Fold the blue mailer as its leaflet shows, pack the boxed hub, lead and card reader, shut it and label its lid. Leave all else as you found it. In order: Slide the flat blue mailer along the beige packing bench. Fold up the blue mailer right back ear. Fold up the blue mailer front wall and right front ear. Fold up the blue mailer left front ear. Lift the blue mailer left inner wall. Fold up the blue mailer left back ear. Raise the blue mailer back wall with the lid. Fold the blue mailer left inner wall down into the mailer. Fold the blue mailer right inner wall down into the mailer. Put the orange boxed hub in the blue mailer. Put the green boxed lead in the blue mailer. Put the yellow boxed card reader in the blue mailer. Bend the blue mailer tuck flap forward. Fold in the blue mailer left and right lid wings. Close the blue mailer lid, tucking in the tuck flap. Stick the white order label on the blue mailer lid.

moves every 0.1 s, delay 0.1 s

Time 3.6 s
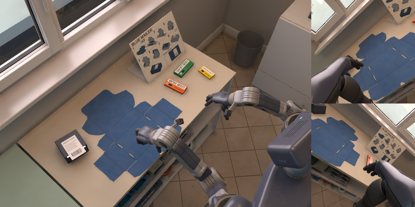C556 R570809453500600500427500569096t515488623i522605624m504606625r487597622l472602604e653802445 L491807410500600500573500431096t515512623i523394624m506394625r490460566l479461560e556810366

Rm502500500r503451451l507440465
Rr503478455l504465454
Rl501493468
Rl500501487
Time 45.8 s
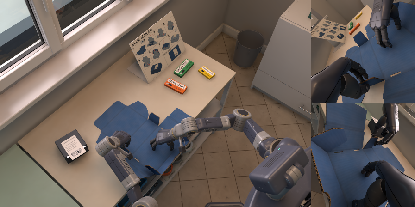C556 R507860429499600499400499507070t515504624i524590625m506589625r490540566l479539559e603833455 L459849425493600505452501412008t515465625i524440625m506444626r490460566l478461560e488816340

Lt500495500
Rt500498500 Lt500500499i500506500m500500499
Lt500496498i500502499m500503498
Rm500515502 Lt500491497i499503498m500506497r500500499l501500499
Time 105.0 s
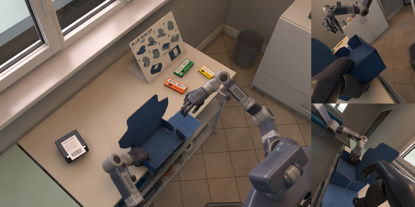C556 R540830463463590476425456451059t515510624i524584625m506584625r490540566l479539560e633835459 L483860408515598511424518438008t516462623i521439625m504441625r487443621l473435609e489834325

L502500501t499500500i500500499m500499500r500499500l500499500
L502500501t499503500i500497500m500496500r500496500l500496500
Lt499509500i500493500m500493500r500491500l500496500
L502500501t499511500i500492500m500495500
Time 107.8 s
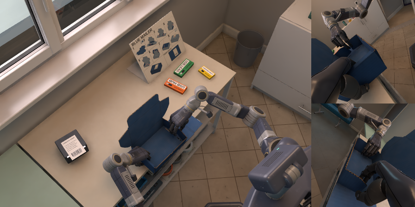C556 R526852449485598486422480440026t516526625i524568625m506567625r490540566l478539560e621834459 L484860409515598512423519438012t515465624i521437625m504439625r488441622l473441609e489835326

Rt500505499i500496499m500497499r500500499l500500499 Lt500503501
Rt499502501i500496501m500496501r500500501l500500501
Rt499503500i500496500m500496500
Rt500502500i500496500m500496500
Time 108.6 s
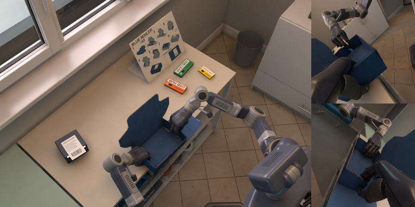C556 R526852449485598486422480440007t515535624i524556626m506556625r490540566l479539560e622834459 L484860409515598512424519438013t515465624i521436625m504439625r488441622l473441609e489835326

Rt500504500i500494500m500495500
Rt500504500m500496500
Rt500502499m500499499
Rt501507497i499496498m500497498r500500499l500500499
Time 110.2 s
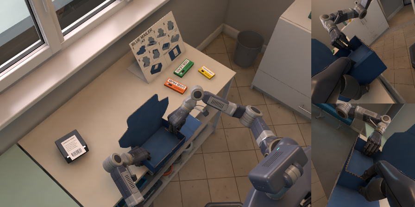C556 R524854449492598480421481441000t515538624i524550625m506553625r490541557l479540552e617833459 L484860409515598512424519438013t516465624i521436625m504439625r488441622l473441609e489835326

R500501500496500496500 L501500499501498499500t500501500m500500501
R500502500496500496500r499501499l500501499 L502498500501497498500i500499500m500499500r500499500l500499500
R500503500497501497500 L502497500501497498500t500502500i500497500m500498499r500498500l500498500
L502497500502497499500t501500500i500499500m500500499r500499500l500499500
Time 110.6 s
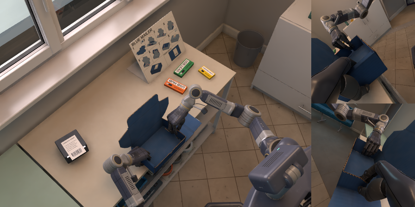C556 R524853449496597476421482442000t515538624i524550625m506553625r490542556l478542551e615832459 L484859409516598513426521436016t515467624i521436625m504438626r488440622l473440609e489835325

R500504500499500498500 L502497500502496499500t501500500i500499500m500499500r500499500l500498500
L502496500502496498500t501503500i500496500m500496500r500496500l500496500
L502496500502497498500t500515500i500487500m500485500r500487499l498483500
L502497500502497498500t500507500i500497500m500493499r500491499l500492500
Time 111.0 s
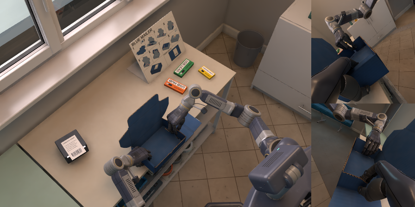C556 R524853449496597475420482442000t514538624i524550625m506553625r490542556l478542550e615832459 L485858409517597517430525433029t516474624i522429625m504431626r488433622l472433609e490838323

L502497500501496498500t500511500i500493500m500491499r500489499l500489500
L502497500501496498500t500504500i500498500m500498500r500492499l501495500
L501496499502497498500t500509500i499489500m500492501r500490500l500489500
L500494499504498497500t500503500i499494500m500498500r500498501l500496500
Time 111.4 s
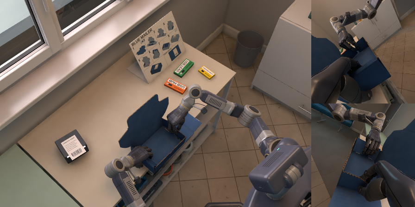C556 R524853449496597475420482442000t515538624i524550625m506553625r490542556l478542550e615832459 L486856410519596521434528430047t515484624i521421625m504422625r488420621l472420609e491840321

L499488498508498493500t500507500i500493500m500493500r500495501l500494500
L497484496511499490500t500503500i500499500m500497500r500498500l500497500e503506495
L497484495511500489500i500501500m500497500e502505496
L497485496510500490500t500499500i500503500m500502500r500502500l500501500
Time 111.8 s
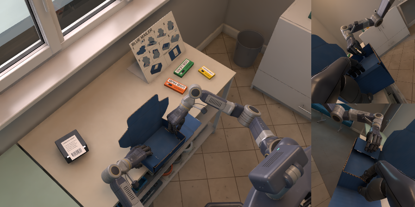C556 R524853449496597475420482442000t515538624i524550625m506553625r490542556l478542550e615832459 L485851409529590533439543433058t515489624i521416625m504416626r488416622l472415609e492842319

L500489499508500493500t500494500i500501500m500501500
L503493502505500495500t500489500i500503500m500503500
L507496507t500501500i500501500m500502500
L509498509t500503500m500501500
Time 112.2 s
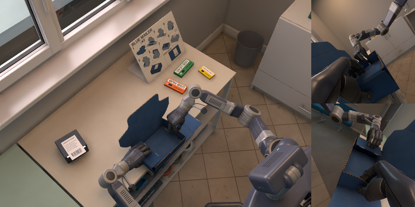C556 R524853449496597476420482442000t514538624i524550625m506553625r490542556l478542550e615832459 L485846409538583542445556438050t515484625i521419625m504418625r488418622l472416609e494845318

L507500506t500505500
hold
L501500501
Lt500498500
R500504500499500499500i499495498m500494498r500501500 Lt500497500
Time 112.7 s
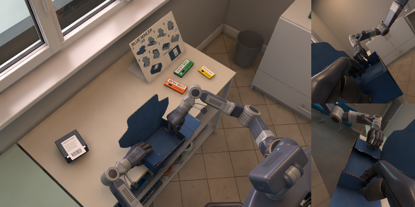C556 R524853449496597476420482442000t514538624i524550625m506553625r490542556l478542550e614832459 L487846411537583541444556438057t515491624i521419625m504419626r488418622l472416609e494845320

R501506500501500501500t503511496i499496498m500495498 Lt500496500
R501508500504500504500t502510497i499497499
R501509500505500505500t502509498 Lt499495500
R502509499504500505500t502508498m500495498
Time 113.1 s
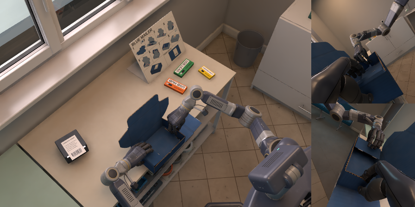C556 R523854449491598480421481441000t515538624i524551625m506553625r490543556l478542550e616833459 L487846411537583541445556438057t515490624i521419625m504419626r488418622l472416609e494845320

R502510499505500504500t502507498e509507498
R502510499505500504500e509506498 Lt500494500
Rt502506498
Ri499497499l500500501 Lt500494499
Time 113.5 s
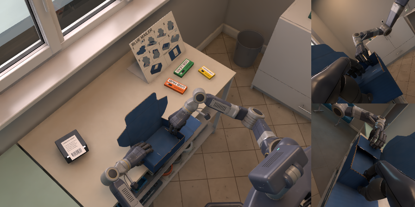C556 R523856449484598487423479440000t515539624i524551626m507553626r490543556l478542551e620836458 L487846411537583541444556438056t515489624i521419625m504419626r488418622l472416609e494845320

R501505499500500500500
hold
R501504500r500500501 Lt501494500
L502500501500501501500t501496500r500503500l500503500
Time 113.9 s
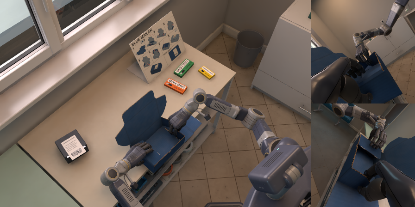C556 R523856449483598487423479440000t515538624i524551626m507553626r490543556l478542551e621836458 L487846411537583541445556438055t514488624i521419625m504419626r488418622l472416609e494845320

L501501501498501502500t501494501i500503500m500502500r500506500l500506500
L501503501496500504500t501491500i500504500
L500504501495500505500
L500504501495500505500m500502499r500502500l500502500
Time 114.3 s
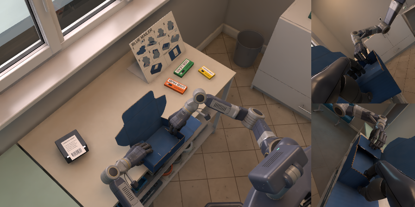C556 R523856449483598487423479440000t515538624i524551626m507553626r490543557l478542552e621836458 L487847411533587537441549436049t515485624i521422625m504420626r488424622l472422609e493843320

L501504501495500505500l500501500
L501504501495501505500t500494500i500503500m500503500r500502500l500503500
L501506501496501504500t500494499i500504499r500503500
L500508500496500503500i500505499m500503500r500501500l500503500
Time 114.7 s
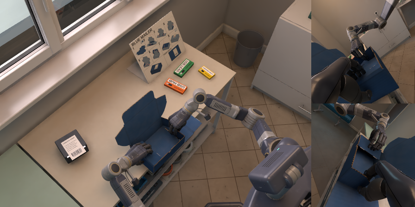C556 R523856449483598487423479440000t515538624i524551626m507553626r490543557l478542552e621836458 L486848411528591531438542433044t516482624i521423625m504423625r488426622l472424609e492841321

L500507499497500503500r500501500
L500507500497500502500i500503500r500502500
L500507500
hold
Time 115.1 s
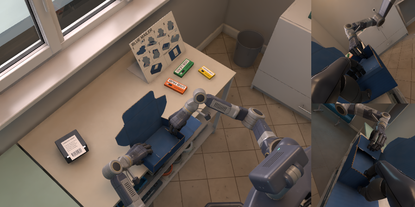C556 R523856449483598487423479440000t515538624i524551626m507553626r490543557l478542552e621836458 L486849411525593528437538432041t516480623i521424625m504423625r488427622l472426609e491840321

hold
Rt501503499i500499499m499497498
Rt499500500i500499500m500499500
Rt500499500i500502500m500502500
Rt500498500i500502500m500503500
Rm500502500
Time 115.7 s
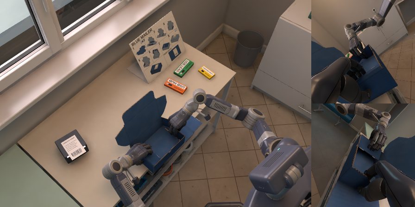C556 R524857449484598487423479440001t514537624i524552626m507554626r490543557l478542552e621837458 L486849411525593528437538432041t516479623i521424625m504423625r488427622l472426609e491840321

hold
Rt500497500i500507500m500504500r500499502l500499501
Rt501499500r500498503l501498503
Ri500505500r500498504l501498505
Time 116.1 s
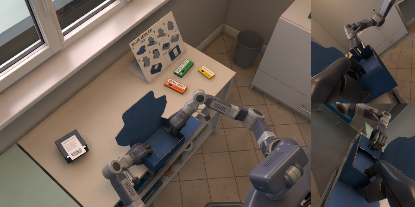C556 R524857449484598487423479440006t514535624i524555626m507557626r490542558l478542552e621837458 L486849411525593528437538432041t516479623i521424625m504423625r488427622l472426609e491840321

Rr500498504l500500503
Rt500497501i500502500m500502500l500500503
Rr500500502 Lt499498500m500502500
Rt500498500r500500502
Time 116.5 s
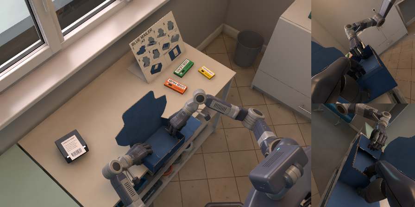C556 R524857449484598487423479440011t515534624i524560626m507560626r490540563l478540556e621837458 L486849411525593528437538432041t516479623i521424625m504423625r488427622l472426609e491840321

Rr500500502l500500501
Rt500497500i500503500m500503500r500500502l500500501
Rt500497500
Rr500501501
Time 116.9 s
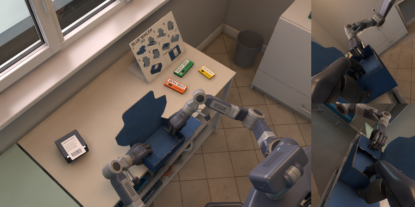C556 R524857449484598487423479440016t515531624i524562626m507562626r490540565l478540558e621837458 L486849411525593528437538432041t516480624i521424625m504424625r488427622l472426609e491840321

Rl501499501
R501496500t500499500i500501500m500501500
R502490500499500499500
R502486501498501498500t500498500i500502500m500502500
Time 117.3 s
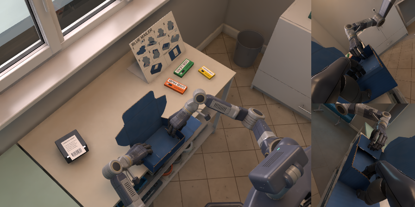C556 R524856449484598487423479440021t515529624i524565626m507565626r490540566l479539559e621836458 L486849411525593528437538432041t516480624i521424625m504424625r488427622l472426609e491840321

R502485501498501498500
R500486503498500498500t500498500i500502500m500502500
R497488505
R493491507499501498500t500498500i500502500m500502500
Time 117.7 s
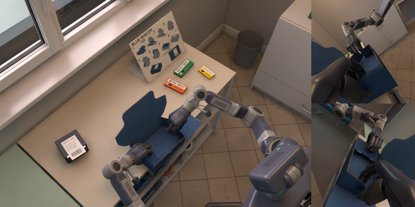C556 R524850450486598485422480441025t515527624i524567626m507567626r490540566l479539559e619833459 L486849411525593528437538432041t516480624i521424625m504424625r488427622l472426609e491840321

R491494509498501498500
R493496508
R497499503
hold
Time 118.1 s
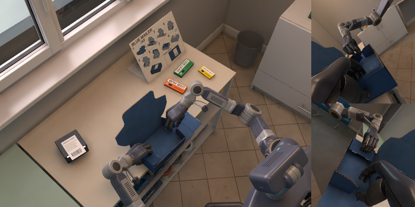C556 R521848453489598482421480442028t515525624i524568626m507569626r490540566l479539559e614829460 L486849411525593528437538432041t516480624i521424625m504424625r488427622l472426609e491840321

hold
hold
R503501506501499499500i500499500m500499500 Lt499497500
R505503511502497498500t500501500
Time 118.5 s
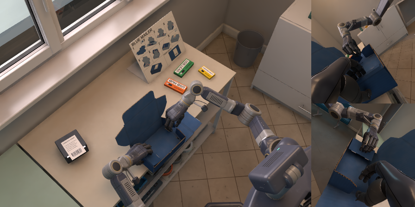C556 R521848453489598483421481442028t515525624i524568626m507569626r490540566l479539559e614829460 L486849411525593528437538432041t515480624i521424625m504424625r488427622l472426609e491840321

R501504513502497498500
R496505512501497498500i500499500m500499500e488489501
R493505511502497497500t500501500
R491504509502497498500
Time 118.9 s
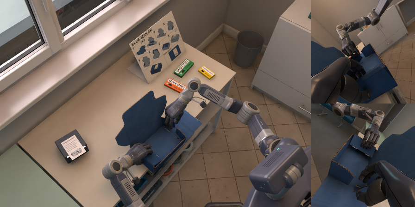C556 R521850459493599485423485438026t515526624i524567626m507567626r490540566l479539559e612826460 L486849411525593528437538432041t515480624i521424625m504424625r488427622l472426609e491840321

R494502505501498499500
hold
hold
Rt500504500i500495500m500495500
Rt500505500i500494500m500494500
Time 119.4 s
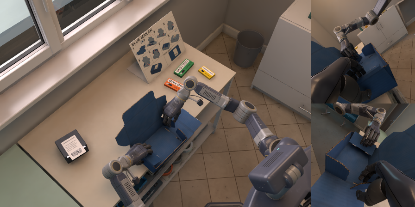C556 R519850461495599486425487436025t515527624i524567626m507567626r490540566l479539559e607823460 L486849411525593528437538432041t515480624i521424625m504424625r488427622l472426609e491840321

Rt500505500i500494500m500494500
Rt500504500i500494500m500494500
Rt500504500i500494500m500494500
Rt500504500i499493499m500494499
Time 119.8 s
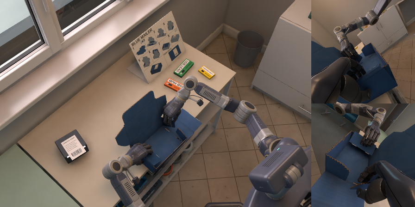C556 R519850461495599486425487436011t515533624i524559626m507559626r490540566l479539559e607823460 L486849411525593528437538432041t515480624i521424625m504424625r488427622l472426609e491840321

Rt500505500i499493499m500498499
Rt501504499i499498499m499496498
Rt501511496i499496498m499492496r500500498l500500498
Rt502518493i498494497m499488495r500500497
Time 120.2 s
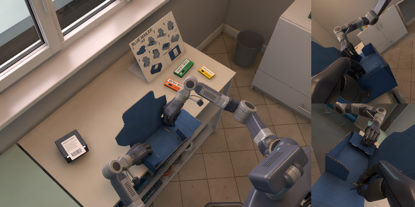C556 R519850461495599486425487436004t515536625i523552625m507558626r490540566l479539559e607823460 L486849411525593528437538432041t515479624i521424625m504424625r488427622l472426609e491840321

R500500499t502519492i499493497m499487494r500500497l501500497
R499501496502501502500m498486494r500500497 L500505499
R499503491505501504500r500500497l501501498
R500504490505500505500i498494498r500500497l500500498 L500504499
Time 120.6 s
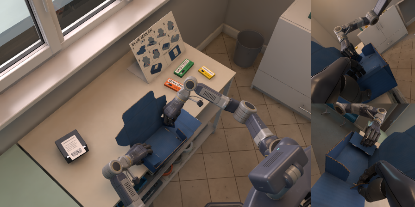C556 R518851459492599488425486436000t515539623i523549623m506556626r490540562l479539556e609825460 L486849411525593528437538432041t515479624i521424625m504423625r488427622l472426609e491840321

R500505491505500505500t503516494r500500497l500500498
R500507491504500504500 L499505500
R501508492504500503500i498491496m501489494r500501497l500501498 L498507500500500500500t500498500m500503499r500502499
R501507494502500502500 L498508499
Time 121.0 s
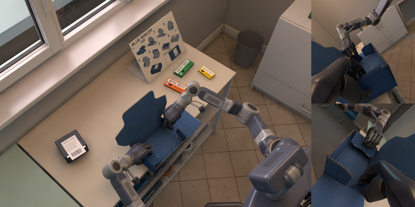C556 R517851456485599494426485435000t514540623i523551625m504554625r490540559l479539554e612828460 L486849411525593528437538432040t515479624i521424625m504424625r488427622l472426609e491839321

L497509499498500501500t500496500i500505500m500504499l500502500
Rm499491496r499501499l500501499 L497510498r500501500
L497511497
L496512497
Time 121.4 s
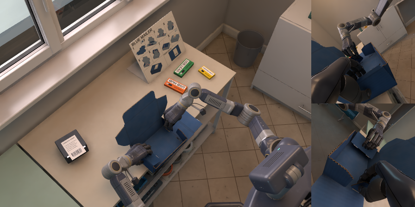C556 R517851455482598496426484435000t514540623i523551625m506554625r490541557l479541552e613829460 L486850411525592528436538433040t515478624i521424625m504424624r488426621l472428609e491840322

Rt504514495i498489495r500501499l500501499 L496512497499499500500t500496499i500505499m500503500r500500501
L496513496499499499500
L495513496499499498500r500501500
L496512496499500499500
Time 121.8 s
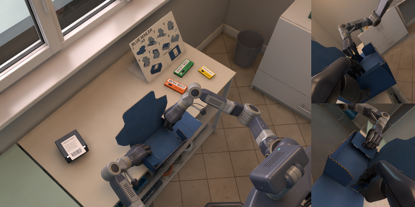C556 R517851456482598496426484435000t514540623i524551624m505554625r490542556l478542551e613829460 L485851410527591530437540434039t515476623i521422625m504421625r488424622l472428609e492841321

Lt500499500m500506500r500502500
L497511497r500501500
L497511497497499500500e499499497
hold
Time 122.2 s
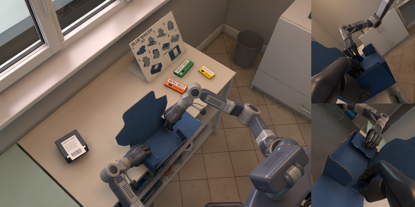C556 R517851456482598496426484435000t514540623i524551624m505553625r490542556l478542551e613829460 L485851410528590532437543435040t515475623i521421625m504420625r488422622l472428609e492841321

Rt505515495i496489495r500501500 Lr500501500
hold
hold
hold
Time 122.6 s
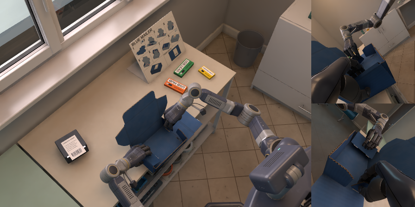C556 R517851455482598496426484435000t514540623i521551624m505554625r490543556l478542551e613829460 L485851410529590532438543435040t515475623i521420625m504420625r488421622l472428609e492841320

L498509498498500500500
L498507499499500500500
L499506500499499499500
Rt505514495i499488494m500492496 L500504500499499499500
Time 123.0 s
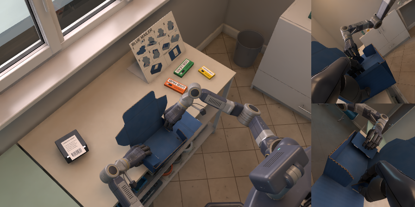C556 R517851455483598496426484434000t513540623i521551624m505553625r490543556l478542551e613829460 L485851410530589533438545435039t515475623i522421625m504421625r488422622l472428609e492841320

L500502500500500499500i499507500
L500501500501500498500m500504500
L501500501501500498500t500497500r500501500
L501498501501500499500i500504500
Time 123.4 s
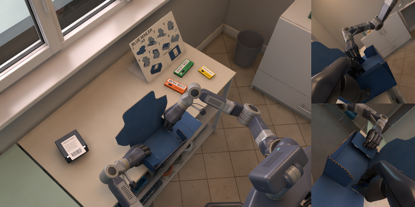C556 R517851455483598496426484434000t514540623i521551624m505553625r490543556l478542551e613829460 L485850410533588535439547436039t515477624i521423625m504423626r488423622l472428609e492842320

L502497501502500499500
L503496502502500498500
R502504500t504514495i498487494 L503495501502500498500t500498500i500501500m500501500
R503505499 L502495501502500498500t500499500i500499500m500499500
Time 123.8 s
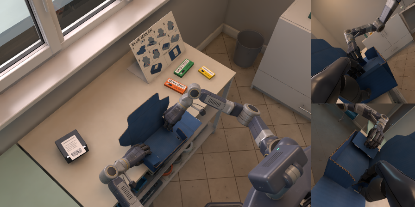C556 R517852455483598496426485434000t514539623i521552624m505553625r490543556l478542551e614830459 L486849411535586537441551438039t515478624i521425626m504425626r488423622l472428609e493843321

R503506499 L502496501502500498500t500501500i500498500m500497500r500498500l500498500
R502506499 L502496502502500498500t500499500i500499500m500499500r500499500l500499500
R502507500t504514495m500494497 L502496502502500498500t500499500i500499500m500499500r500498500l500499500
R502507500 L502496501502501498500t500505500i500494500m500494500r500494500l500494500
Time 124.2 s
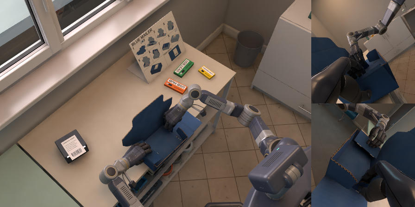C556 R518854455483598496426485434000t514539623i519552624m505553624r490543556l478542551e614831459 L486847412537584539442554439044t515481625i521423626m504423626r488422622l472427609e493843321

R502505500 Lt500507500m500495500r500496500l500489500
Lt500506500i500497500m500497500
L501500500t500504499
Lt500501500m500501500
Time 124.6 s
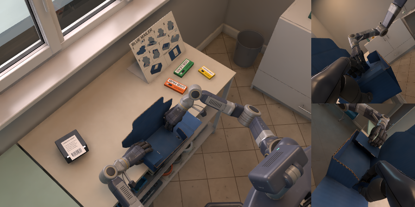C556 R518854455483598496426485434000t514539623i519552624m506553624r490543556l478542551e615831459 L486846412539583540442556440055t515488625i521418626m504418626r488418622l472417609e493843322

Lt500499500
Rt503513495i501486493 L499498498499498501500t500502500i500497500m500497500r500497500l500497500
L497494494498495502500t500502500
R501504499500500499500 L495491490496492503500t500505500i500495500m500495500r500495500l501497500
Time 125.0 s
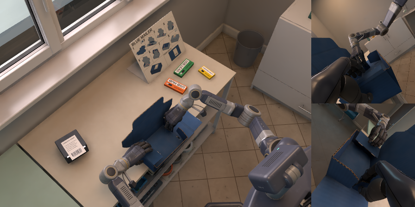C556 R518854455483598496426485434000t514539623i523551624m506553624r490543556l478542551e615831459 L486846412537584540443554438058t515489624i521417626m504417626r488416622l472414609e493843321

L494490489495491504500
Rt503515495m500496498 L494490488495491504500t500506500i500495500m500495500r500495500l500497499
L495490489495491504500l499496499
L497491490496490503500t500504500i500496500m500496500r500496500l499495498e498497484
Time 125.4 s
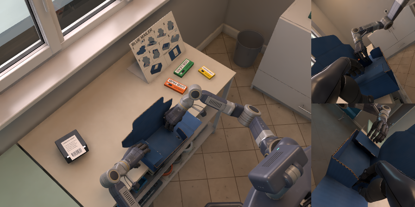C556 R518854455483598497426485435000t514538623i525549624m506552624r490543556l478542551e615831459 L483841406526589537450545426070t515496624i521411626m504411626r488410622l473410609e492842314

L501493492498487502500
L504495493499484501500t500503500i500497500m500497500r500497500l500498499
L506494493500483500500
L506494493501483500500t500503500i500497500m500497500r500497500l499495498
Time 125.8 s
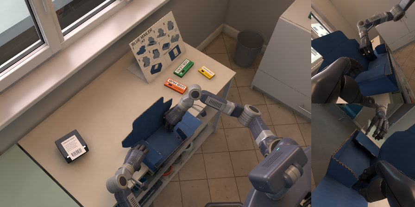C556 R518854455483598497426485435000t514538623i525549624m506552624r490543556l478542551e615831459 L483839404517590539465543417076t515499624i521408626m504408626r488407622l473409609e493844307

L506495494501483500500
L507495495500483500500t500502500i500497500m500497500r500497500l500495498
Rt504516494m500497499 L507495495500483500500e506504486
L507495494500484500500t500503500i500498500m500497500r500497500l500495498
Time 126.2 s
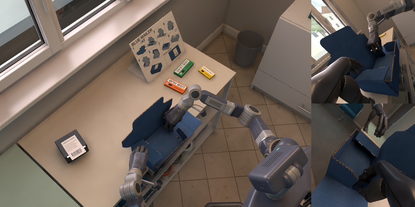C556 R518854455483598497426485435000t514538623i525549624m506552624r490543556l478542551e615831459 L485837401506590543488543411083t514502624i521404626m504405626r488404622l473405607e498849301

L508495494500484500500
L508496496500483500500t501503500i500498500m500497500r500498500l499498499
L509497497500483500500
L510497497500483500500t500502500i500498500m500497500r500497500l500498499
